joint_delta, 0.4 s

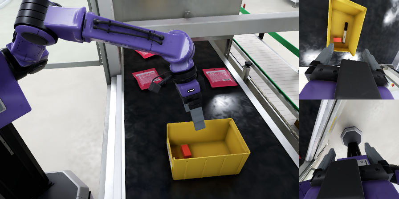R joints 142 18 81 93 100 118 -146, 358 5 385, 0 0 -100, 0 -100 0, 94. L joints 132 -7 -43 73 70 -69 21, 635 428 228, 34 1 -94, 69 -68 25, 94. Torso joints 678. Camera 824 8 675, -49 58 -65, 77 63 -3

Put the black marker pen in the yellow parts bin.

R500500500501500500500500 L506498500506499500499500
